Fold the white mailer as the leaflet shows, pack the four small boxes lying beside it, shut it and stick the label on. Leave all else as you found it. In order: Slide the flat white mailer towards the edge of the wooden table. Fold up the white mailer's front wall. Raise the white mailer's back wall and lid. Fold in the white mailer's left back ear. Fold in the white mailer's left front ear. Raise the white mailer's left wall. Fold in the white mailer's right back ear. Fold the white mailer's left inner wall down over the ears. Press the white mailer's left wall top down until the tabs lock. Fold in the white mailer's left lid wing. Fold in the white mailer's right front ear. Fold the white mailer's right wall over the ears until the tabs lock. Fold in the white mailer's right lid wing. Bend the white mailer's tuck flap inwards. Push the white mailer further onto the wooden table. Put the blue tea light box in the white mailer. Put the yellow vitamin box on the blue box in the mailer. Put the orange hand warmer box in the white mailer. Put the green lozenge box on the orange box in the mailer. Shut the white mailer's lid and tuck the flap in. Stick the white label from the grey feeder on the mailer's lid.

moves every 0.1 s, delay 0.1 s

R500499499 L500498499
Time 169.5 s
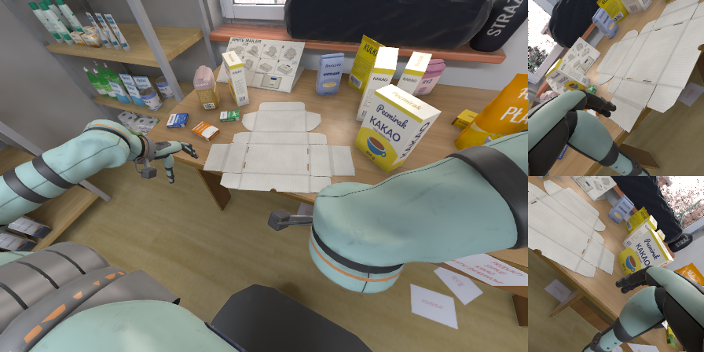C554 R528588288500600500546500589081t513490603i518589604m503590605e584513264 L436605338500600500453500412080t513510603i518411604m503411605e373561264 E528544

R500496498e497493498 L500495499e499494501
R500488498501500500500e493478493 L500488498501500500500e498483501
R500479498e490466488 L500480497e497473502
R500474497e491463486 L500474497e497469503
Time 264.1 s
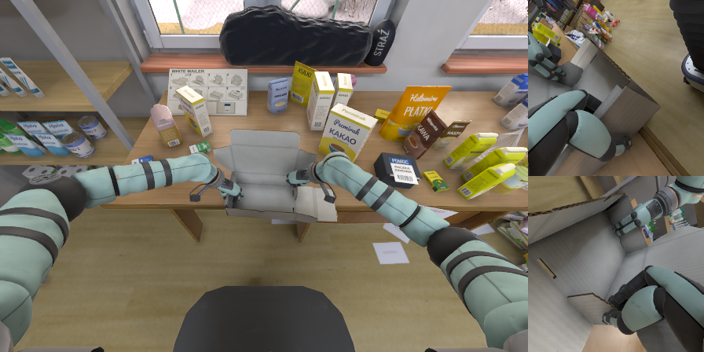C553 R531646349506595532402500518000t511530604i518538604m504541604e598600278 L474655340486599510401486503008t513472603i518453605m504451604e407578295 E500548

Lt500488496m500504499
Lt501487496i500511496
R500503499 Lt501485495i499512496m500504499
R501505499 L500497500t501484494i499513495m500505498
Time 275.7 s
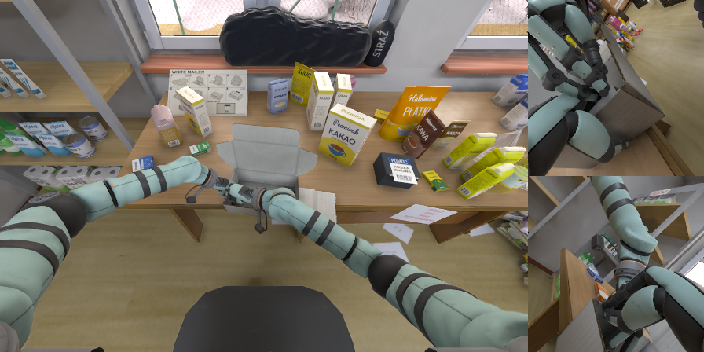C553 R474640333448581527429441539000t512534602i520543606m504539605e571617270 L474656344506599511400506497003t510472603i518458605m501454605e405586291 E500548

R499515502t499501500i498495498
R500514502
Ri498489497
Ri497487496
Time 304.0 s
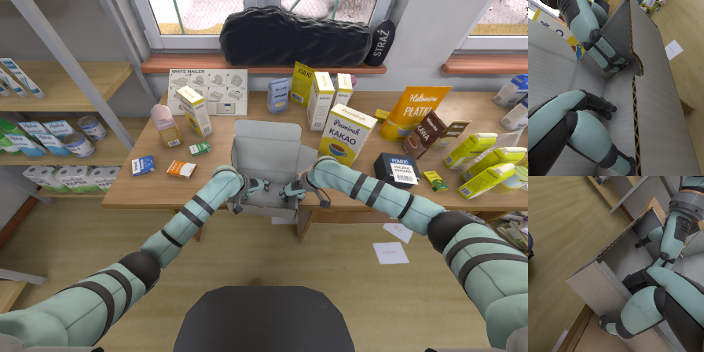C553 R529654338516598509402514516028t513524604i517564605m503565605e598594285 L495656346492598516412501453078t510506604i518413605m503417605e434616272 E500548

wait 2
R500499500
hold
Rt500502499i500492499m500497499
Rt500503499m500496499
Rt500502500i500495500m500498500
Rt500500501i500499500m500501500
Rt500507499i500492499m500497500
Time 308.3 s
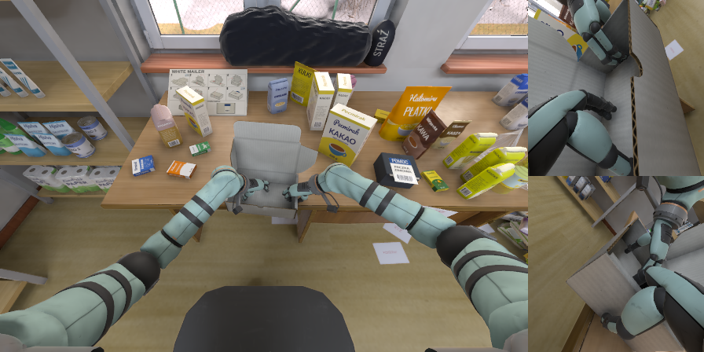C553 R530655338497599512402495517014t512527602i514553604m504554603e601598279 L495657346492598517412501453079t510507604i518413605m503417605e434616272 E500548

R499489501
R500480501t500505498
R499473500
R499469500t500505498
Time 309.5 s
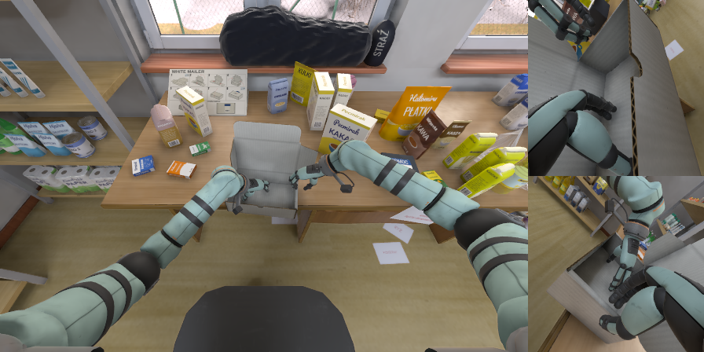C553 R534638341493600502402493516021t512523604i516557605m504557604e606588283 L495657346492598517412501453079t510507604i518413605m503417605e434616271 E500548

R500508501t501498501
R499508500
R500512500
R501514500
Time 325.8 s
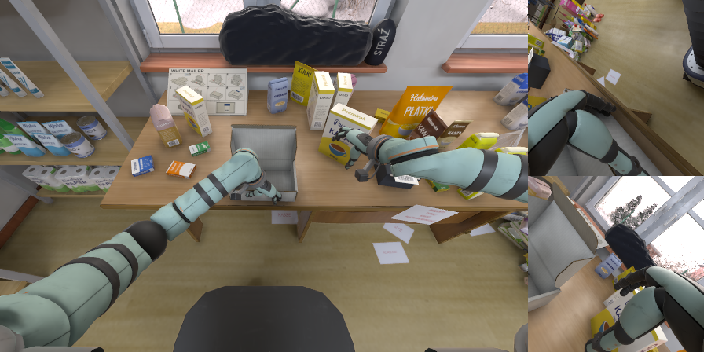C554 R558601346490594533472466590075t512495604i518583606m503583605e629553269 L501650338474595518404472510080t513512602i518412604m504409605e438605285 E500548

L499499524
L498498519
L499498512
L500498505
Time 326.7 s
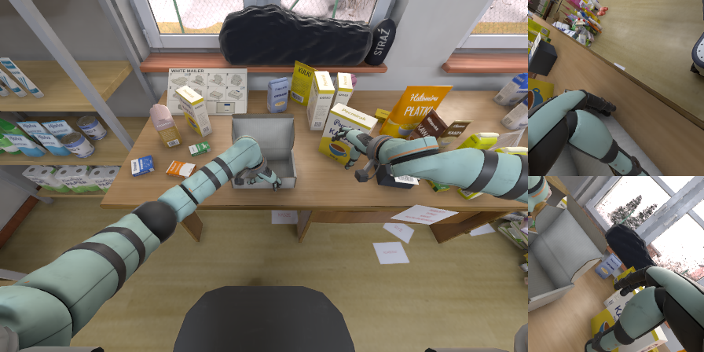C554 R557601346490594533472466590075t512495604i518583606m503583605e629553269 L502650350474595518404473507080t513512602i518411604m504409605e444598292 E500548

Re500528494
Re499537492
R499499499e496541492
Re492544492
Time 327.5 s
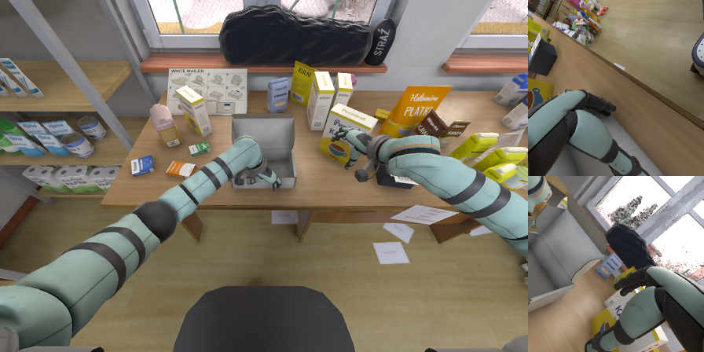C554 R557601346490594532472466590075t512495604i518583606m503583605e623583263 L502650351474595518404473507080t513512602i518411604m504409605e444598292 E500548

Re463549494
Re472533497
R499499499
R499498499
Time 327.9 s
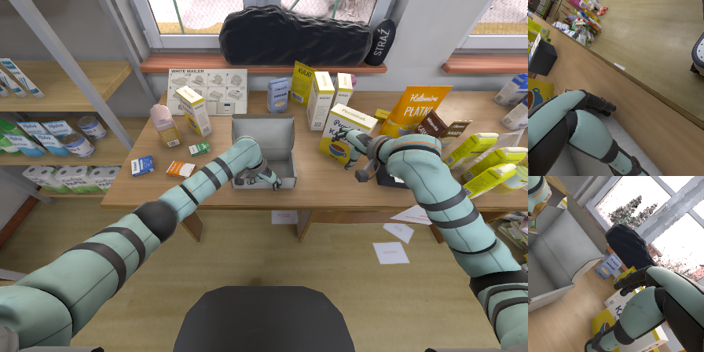C554 R558602346490594532472466590075t512495604i518583606m503583605e610602260 L502650350474595518404473507080t513512602i518411604m504409605e444598292 E500548

L499498499
hold
R501498499t500496499i500504499m500504500 L499495497
R509499501499500499500t500491497i500509497m500510498 L499484490
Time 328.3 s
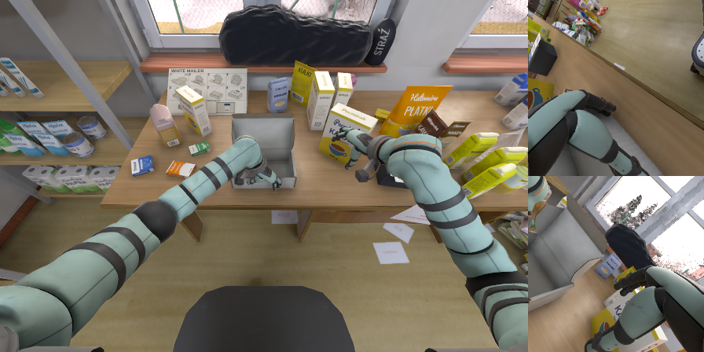C554 R558601346490594533472466590075t512495604i518583606m503583605e610602260 L502650350474595518404473507080t513512602i518411604m504409605e443598292 E500548

R519499502499501498500t500486494i500514494m500515495 L496474485500498500500t500501500i500497499m500498499
R526499502499502497500t499485493i500514492m500515493 L486471485501492499500t500506497i500493496m500494496
R530500503498502497500t498489494i500510494 L476472488501486497500i500493496
R531500503497502497500e510491494 L468474492501483497500i500495497
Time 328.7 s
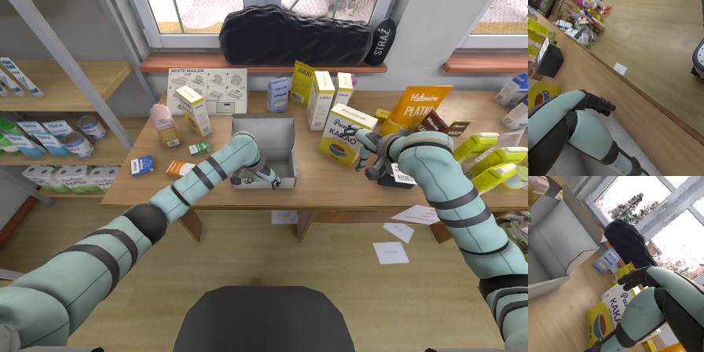C554 R566602347493595531472468591081t512483600i518596601m503597601e614599258 L499640345474595518404473502080t513513602i518409603m504407604e436600290 E500548

R531500504498502497500t501498498 L464476497501482497500i500495497
R531500504498502497500 L462478501501481497500
R531500503498502496500 L461481503501481497500
R531500503498502496500 L460484507501481497500t500500499
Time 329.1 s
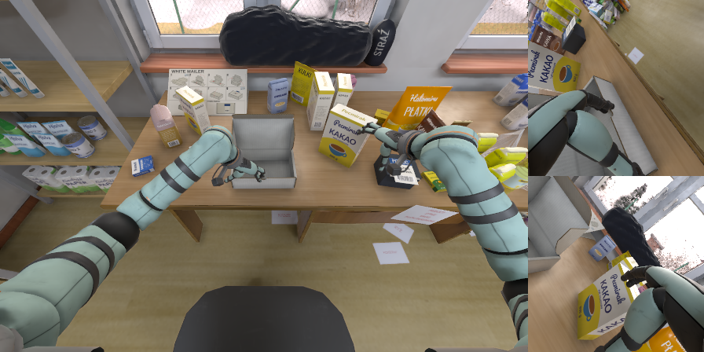C553 R580603349497596528474473593081t512478596i518601597m503602598e619595255 L484630344475596513406478475080t513517600i517407602m504403601e422600286 E500548

R531500504497502497500 L460486509501481497500
R531500504498502497500 L460488511501482497500e481499491
R531500503498502497500 L460490512501482497500e484499491
R531500503498502497500 L460490513502482497500e484497492
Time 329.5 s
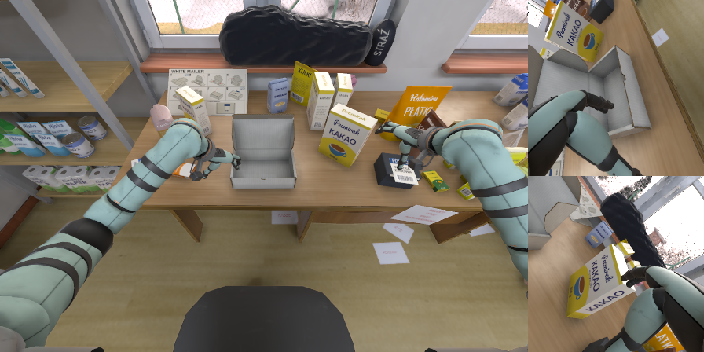C553 R595604351503597524475477594081t513478596i518601597m503602598e623590254 L467624348477597507416484448080t513517599i517406602m504403601e411599282 E500548

R532499504498502496500 L460490514502481498500e485496493
R531500503498503496500 L460492514501481498500e487496494
R531500503498503497500 L460492514501482497500
R531500504498502497500 L460492514502482497500
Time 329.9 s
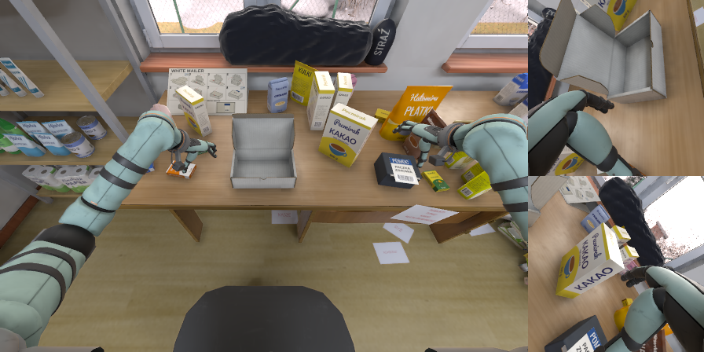C554 R610604353508598521477482596081t513478596i518601597m503602598e626586253 L449621354480598503434488426080t513517599i517406602m504403601e404597279 E500548

R531500504498502497500e500495506 L460492514502481497500
R532500503498502497500e500496507 L460492514502481497500
R532501503497502496500e500494508 L460493514502482498500
R531500504497502496500 L460493513502482498500
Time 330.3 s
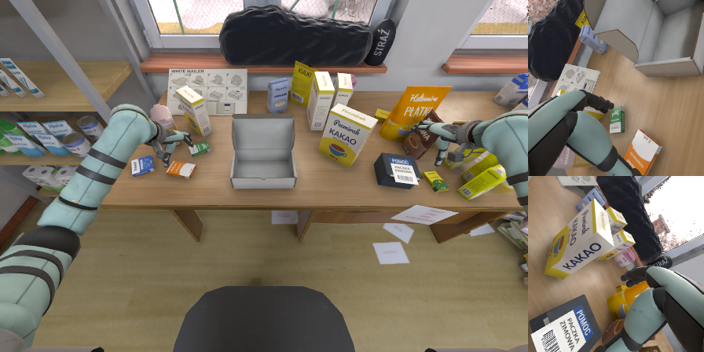C553 R624605355512598517479486597081t513478596i518601597m503602598e627584255 L432618361485599500457493410080t513517599i517406602m504403601e400595277 E500548

R531499504498502497500 L460491513502481497500
R531500503498502497500 L460492513502481497500
R531500503498502496500 L460492513502481498500
R532500503498503496500 L460491513502481498500
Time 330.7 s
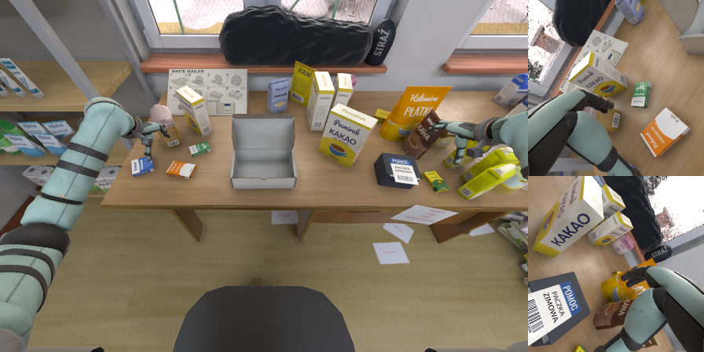C553 R639606357517598512481491598081t513478596i518601597m503602598e627580259 L414615368490599498484497401080t513517599i517406602m504403601e397592277 E500548

R532500503498503496500 L460492512502482497500
R531500504498502496500 L460492512502482497500
R531500504498502497500 L460491512502481498500
R531499504498502497500 L460490512502481498500
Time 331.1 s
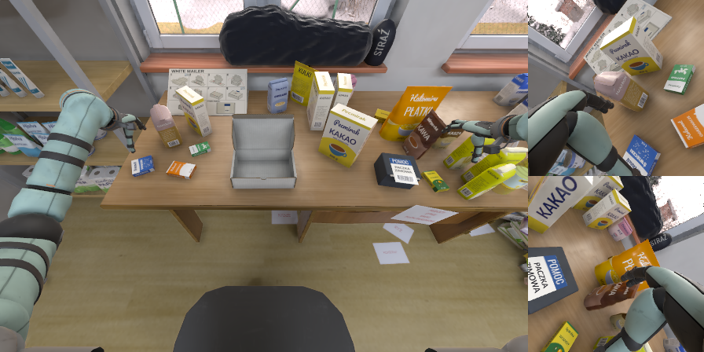C553 R654607359522597508484495599081t513478596i518601597m503602598e626577265 L396612374496600498513499401080t513517599i517405602m504403601e396587280 E500548

R530499503498502496500 L462491511502483498500
R526499503499502496500 L467493509501485498500
R519499502499502497500 L475494506501488499500
R509499500 L488496503501494500500
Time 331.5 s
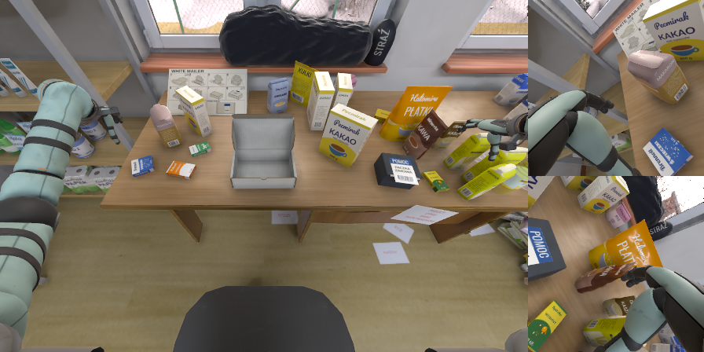C554 R667608360526596505487499599081t513478596i518601597m503602598e623571274 L380609379500600499539499408080t513517599i517405602m504403601e396580285 E500548

L497497500
hold
hold
hold
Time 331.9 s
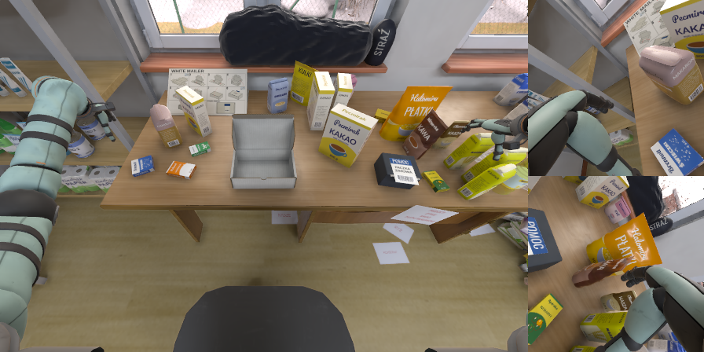C554 R670608361528596504488500599081t513478596i518601597m503602598e622569276 L376608380500600500544500410080t513517599i517405602m504403601e397578287 E500548

Li500498498
L501499499
L501499499
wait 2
R499499498 L500500499
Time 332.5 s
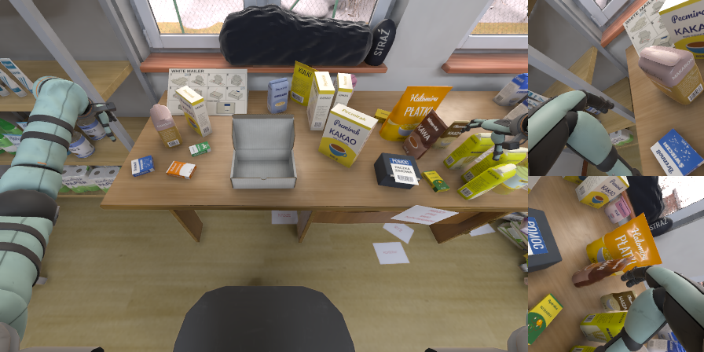C554 R670608361528596504488500599081t513478596i518601597m503602598e622569276 L377608380500600500544500410080t513517599i517406602m504403601e397578287 E500548

R499504499e498507504 L500505499e503508503
R499512499e499516504 L500512499e503518504
R499519499499500500500e501523503 L500520499e502525504
R499523500e501526502 L499524500e501527503
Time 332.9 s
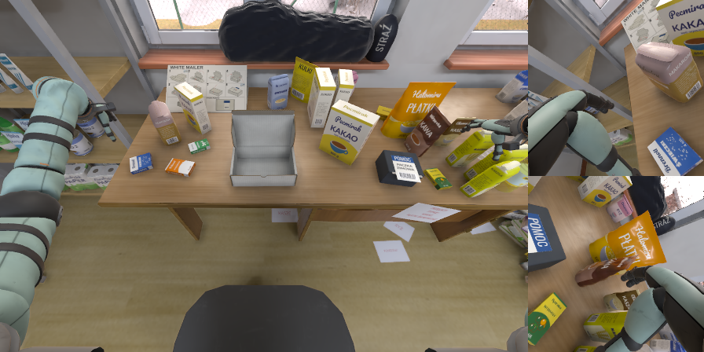C554 R670609359528596503488500599081t513478596i518601597m503602598e622569275 L377609379500600500543500410080t513517599i517406602m504403601e398579286 E500548

R499523499e502527501 L499524500499500500500e500526503
R500519499e503525500 L500520498e499525503
R500516498e503524501 L500517498e498526503
R499516498e503525500 L499516499e498526503
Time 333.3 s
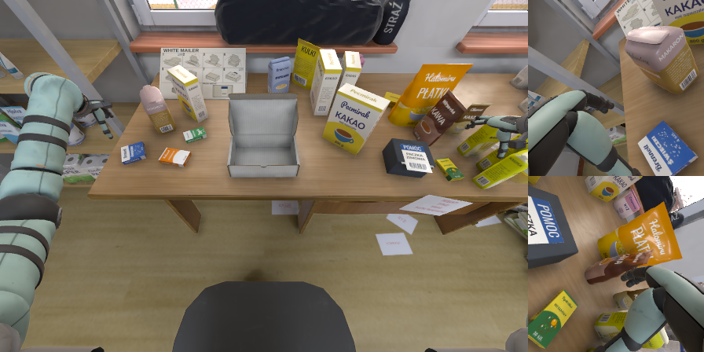C557 R670610354528596503488501599081t513478596i518601597m503602598e623570269 L377610374500600499543499410080t513517599i517406602m504403601e397581281 E500548

R499518499e503525500 L499518499e498526503
R500517499e504524500 L500517499e498526503
R499517498e504524500 L500517499e498527503
R499516498e504524500 L500517498e498527503
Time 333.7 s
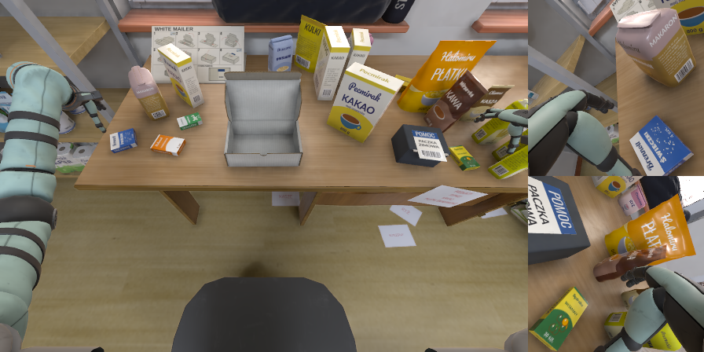C559 R670607348528596503488501599081t513478596i518601597m503602598e625571262 L377608368500600499543499410080t513517599i517406602m504403601e396582276 E500548

R500514498e505522500 L500514498501500500500e497526503
R499509498e506520499 L500509498e496524504
R499502498501500500500e505512499 Le497514504
R499497499 L499497499
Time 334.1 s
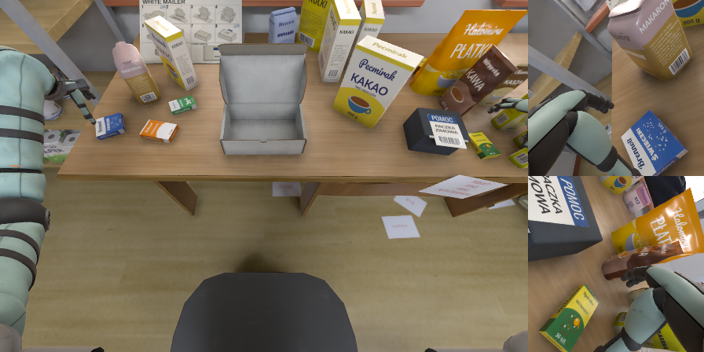C562 R670602342528596503488501599081t513478596i518601597m503602598e628570255 L377603362500600500543500410080t513517599i517405602m504403601e394582271 E500548

R500496498
hold
hold
R499502500i500499500 L500503500i501500499
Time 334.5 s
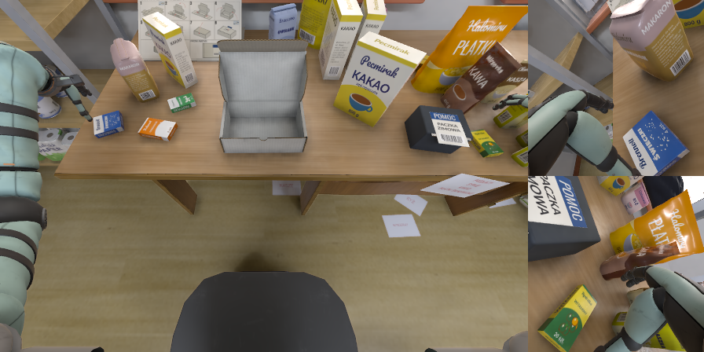C562 R670601342528596504488500599081t513478596i518601597m503602598e629570254 L377601362500600500543500410080t513517599i517405602m504403601e393583271 E500548

R499511500500499500500t500504503i500498502m500498502 L501511500t500498501i501503501
R499520499500497501500t500503502i500497501m500498500 L501520500500501500500t500496502i500505502m500501501
R499523499500497501500t500501501i500499501m500498501 L501523500t500499501i500500499m500502501
R500523499500498500500t500501501i500498501 L501523501i500499499m500501500
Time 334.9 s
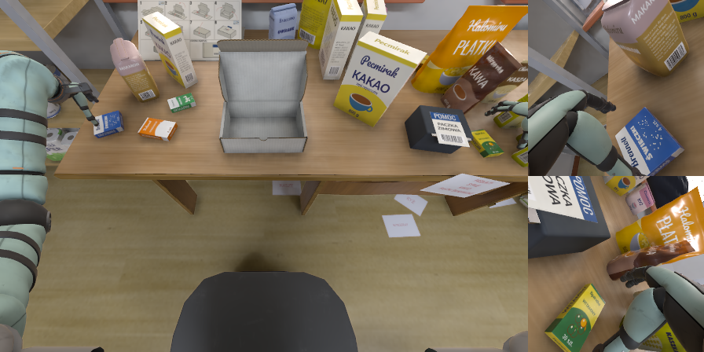C562 R670607342527596504485500599081t513480598i518599598m503600599e628572255 L377608362500600500543500410080t513515600i518411604m504403601e394584270 E500548

R500521499500498500500t500503501i500497502m500498501 L500520500t500496501i500500499m500502500
R499517499t500501501i500498501m500498502 L500518499t500499501i500496498m500501501
R499514499t500502501i500498501m500499501 L500515499t500499501i500494498m500503502
R499512499t500499500i500501500 L500512499i500494498m500502502
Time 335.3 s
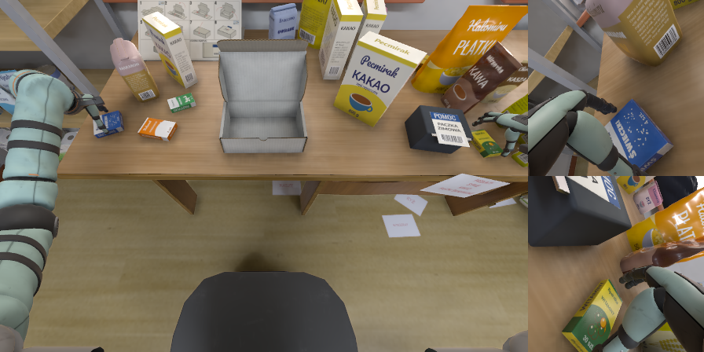C562 R670617342526596505483500599081t512482599i518596600m503598600e626575256 L377617362500600500543500409080t513514601i517413605m504405602e395587269 E500548

R499506499t500501500i500499500 L499507499i500494497
R499501499t500505502i500496502m500498501
Rt500499500i500501500m500500501 L500499499
Rt500501501i500500501m500498502 Lt500497502i500505502m500503502
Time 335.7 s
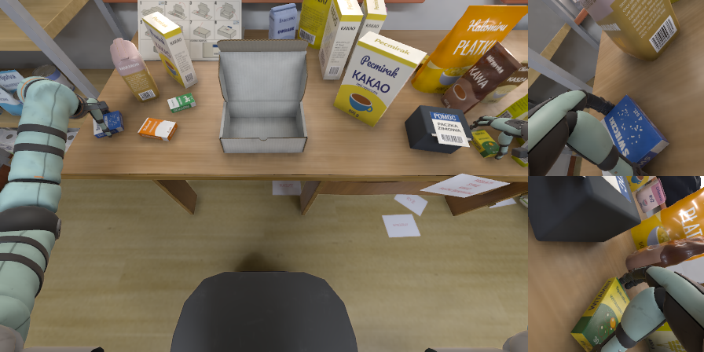C562 R670620342527596505483500599081t512484600i518595601m503597601e625577256 L377619362500600500543500410080t513514602i517409603m504407604e396588269 E500548

Rt500502502i500497503m500495503 Lt500494502i500507502m500505501
Rt500504502i500493504m500494503 Lt500494502m500505501
Rt500506503i500492504m500494503 Lt500493502i500501500m500505500
Rt500508503i500493503m500494502 Lt500498501i501497500m500506501
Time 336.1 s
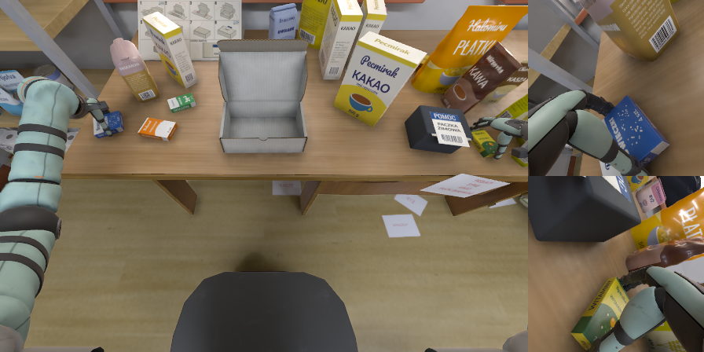C562 R670620342527596505483500599081t512485601i518592603m503593604e625577256 L377619363500600500543500410080t513510603i517415605m504412605e396588269 E500548

Rt500502501i500499501m500495501 Lt500502499m500506500
Rm500495500 Lt500504499i500499500m500506500
Rm500495500 Lt500500499i500504501m500498500
Rt501506502i500497501m500499500 Lt500495501i500506501m500499500
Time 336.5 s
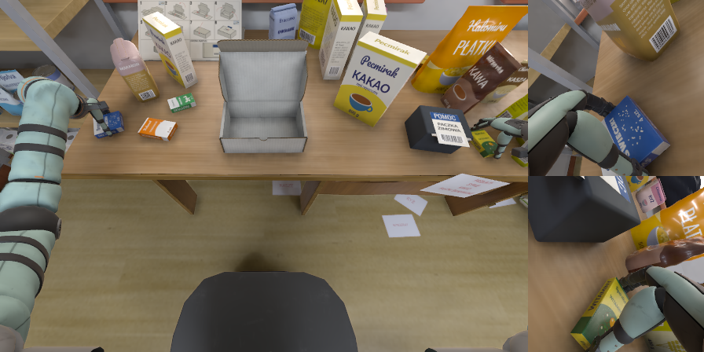C562 R670620342527596505483500599081t512485602i518591603m503587605e625577256 L377620363500600500543500410080t513511603i518413605m504418605e396588269 E500548

Rt501511504i500494502 Lt500490502i500508502m500501500
Rt501515505i500492503m500498501 Lt500490503i500507502
Rt500515504i500492503m500496501 Lm500503500
Lt500488503i499511500m500507500
L500500499500501500500
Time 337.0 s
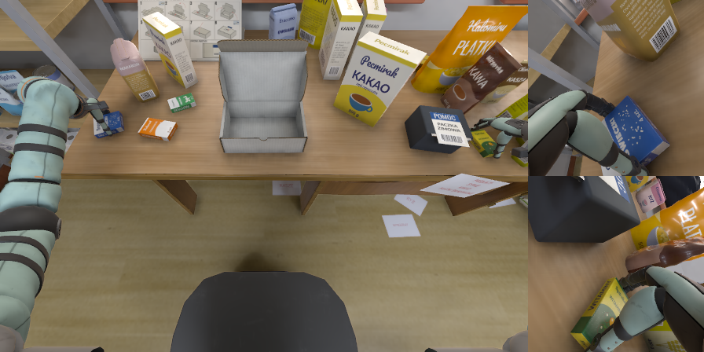C562 R670619342527596505483500599081t512487602i518590604m503587605e625577257 L377619363500600500543500410079t513508604i518415606m504417605e396588269 E500548

Rt501511504i500494502m500497500 Lm500506500
Li500507501
hold
hold
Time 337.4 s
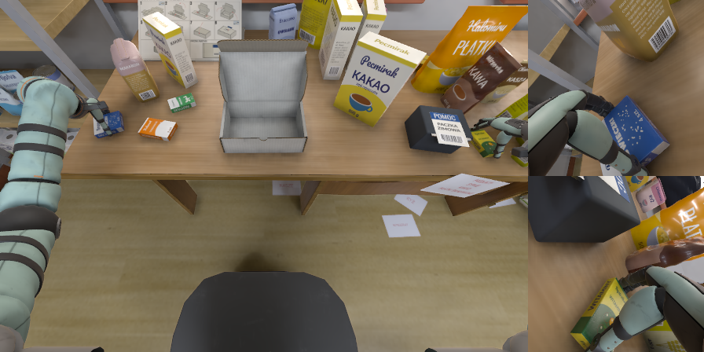C562 R670619342527596504483500599081t512487602i518590604m503587605e625577257 L377619363500600500542500409077t513508604i517418605m504418605e396588269 E500548

hold
R500498499 L500497499
R500494499 L500494499
R499487499 L500487499
R499480498 L500480499
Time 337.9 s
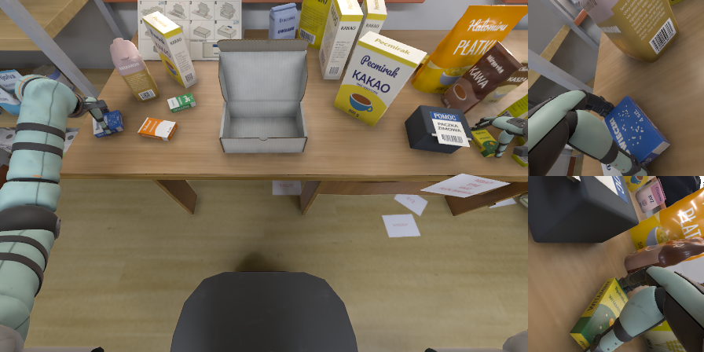C562 R670618342527596504483500599081t512487602i518590604m503587605e625576256 L377618362500600500542500409077t513508604i518418605m504418605e396588269 E500548

R500478498 L499478498
R499480498t500513503i500493502 L499480498
R499487499t500514504m500496501 L500488499
hold
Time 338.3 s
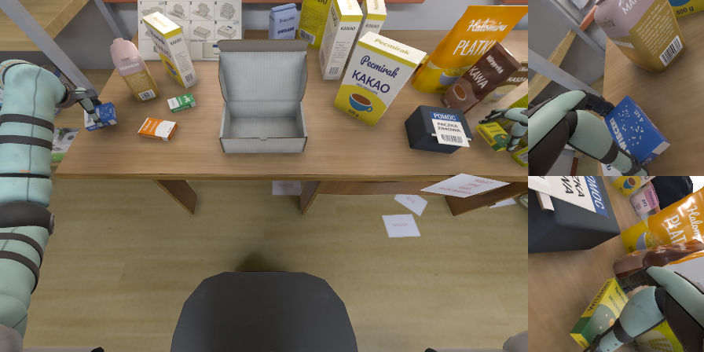C562 R670610342527596505483500599081t512487602i518589604m503587605e627574255 L377610362500600500542500409077t513508604i518418605m504418605e395586270 E500548

hold
hold
R492485497 L514495496500501500500
R483472495 L529492492500502500500
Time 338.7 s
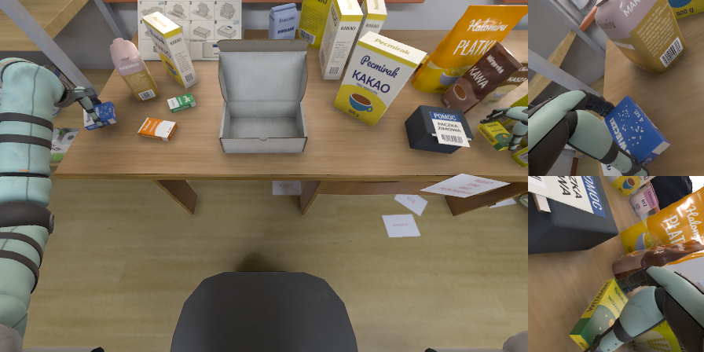C562 R669609342527596505483500599081t512486602i518589604m503586606e627573255 L378609362500600500542500409077t513508604i518418605m504418605e395585270 E500548

R473466493 L539490488500503500500
R465464493 L545488486500504499500
R459467493 L549488486500505499500
R455472493 L549488486500505500500
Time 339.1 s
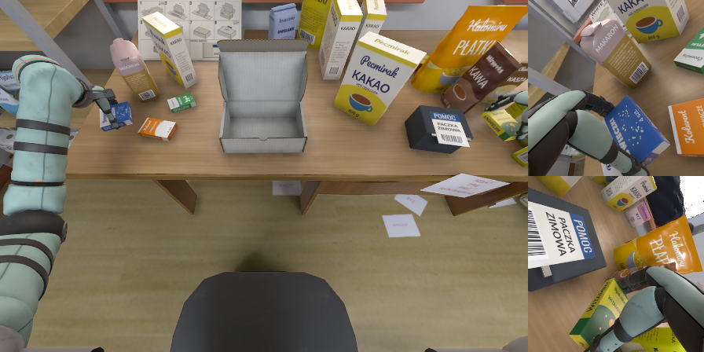C562 R656595340527596505483500599081t512486602i518589604m503586606e631570248 L396605357500600501537500407077t513508604i518418605m504418605e397591268 E500548

R452479493 L549488485500504500500
R450484494500501501500 L549487484499504499500
R448489494 L549487484499505499500
R447492495e499498506 L548487484500505500500
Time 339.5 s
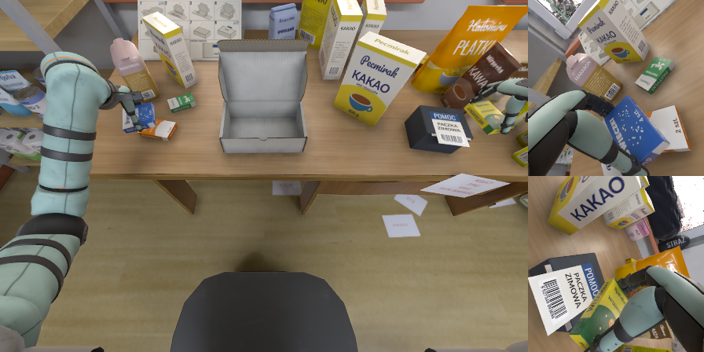C562 R635587338528596505484500599081t512486602i518589604m503586606e633566244 L418600351500600501531501405077t513508604i518418605m504418605e403596269 E500548

R447495497e497501511 L548486484500504500500t499488503i500509501
R446498498e495501516 L549486484499505499500
R447500499t501516504i499494502m500498500e493502520 L549487484499505499500
R447501500e490503524 L549487484500504500500
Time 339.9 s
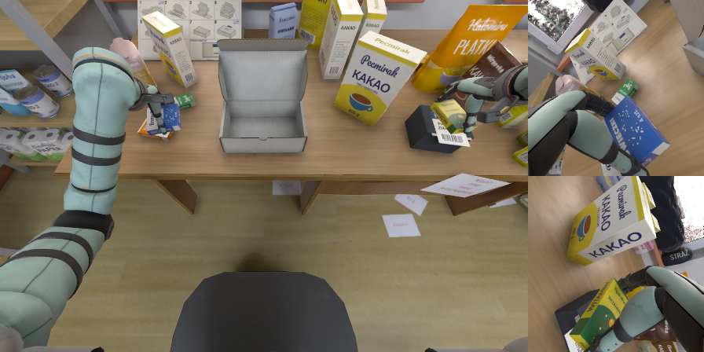C562 R612586337528596504485500599081t512486602i518589604m503586606e632565247 L440595344500600501524501403077t512508604i518418605m504418605e413599273 E500548

R447502502500500501500e487506528 L549488485500504500500
R447502505e482508534 L550489486499505499500
R447502507e478509537 L551490489499505499500e538500512
R449500509500500501500t500513503m501495500e475509537 L551491491500505500500e512485518
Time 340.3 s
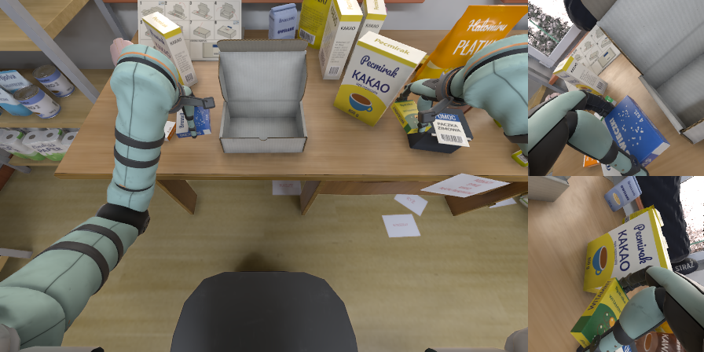C562 R588588339527596504485500599081t513488603i517590604m503588605e627567259 L462591338500600500517500401077t512508604i518418605m504418605e429601278 E500548

R456498509 L550493493500505500500e495473524
R465497508500500500500 L549495496500504499500t501489503e498469526
R480497505 L549498500499504499500e506469524
L549501505499504499500e513471521
